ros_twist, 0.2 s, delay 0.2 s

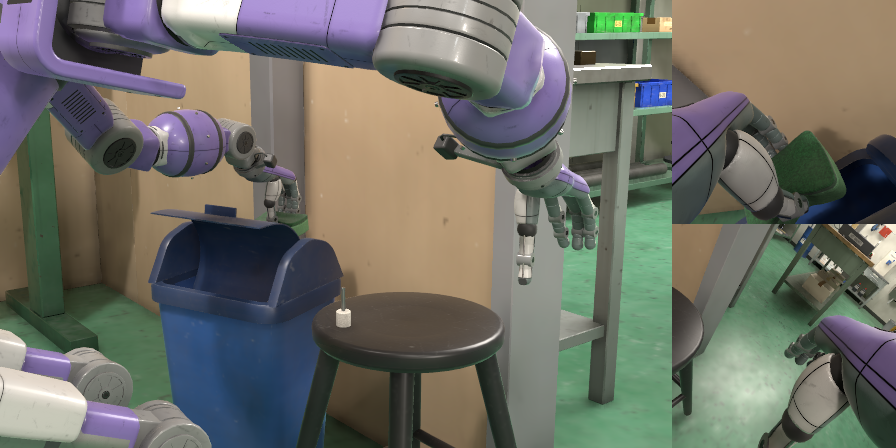R 595 -290 614, 16 4 -99, 95 25 17, 96, tips 15 -12 123, 21 106 124, 4 107 125, -13 107 122. L 719 473 512, 16 6 -98, -92 -35 -17, 40, tips 16 -14 125, 21 -69 126, 4 -69 126, -13 -69 122. Camera -204 -940 878, 58 78 -22, 80 -60 -1

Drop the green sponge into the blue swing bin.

right_twist: {linear: {x: 0.000, y: -0.001, z: 0.000}, angular: {x: 0.00, y: 0.00, z: 0.00}}
right_gripper: {position: 0.096}
right_thumb: {thumb_x: 0.000, thumb_y: 0.000, thumb_z: 0.000}
right_index: {index_x: 0.000, index_y: 0.000, index_z: 0.000}
right_middle: {middle_x: 0.000, middle_y: 0.000, middle_z: 0.000}
right_ring: {ring_x: 0.000, ring_y: 0.000, ring_z: 0.000}
left_twist: {linear: {x: 0.000, y: -0.001, z: 0.000}, angular: {x: 0.00, y: 0.00, z: 0.00}}
left_gripper: {position: 0.025}
left_thumb: {thumb_x: 0.000, thumb_y: 0.007, thumb_z: 0.002}
left_index: {index_x: 0.000, index_y: -0.010, index_z: 0.000}
left_middle: {middle_x: -0.001, middle_y: -0.012, middle_z: 0.005}
left_ring: {ring_x: -0.001, ring_y: -0.006, ring_z: -0.001}
